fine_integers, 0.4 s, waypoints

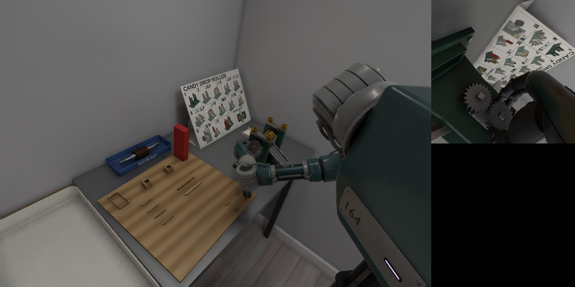R 31 -563 138, -77 -64 -1, 63 -75 -21, 36, tips 15 19 124, 24 70 125, 6 70 125, -10 43 56, -22 42 51. Base. Camera 351 146 703, -18 -78 -60, -98 14 11
3071,-56322,13828,18110,8814,-19409,3597,1541,1901,12429,2387,6968,12527,589,7029,12508,-1006,4300,5601,-2169,4156,5122,0,0,0

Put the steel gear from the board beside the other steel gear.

2653,-56678,13872,18125,8793,-19366,2105,1641,5001,11529,2181,5481,12104,566,5536,11925,-1019,4329,5576,-2129,4155,5124,-13,8,-2
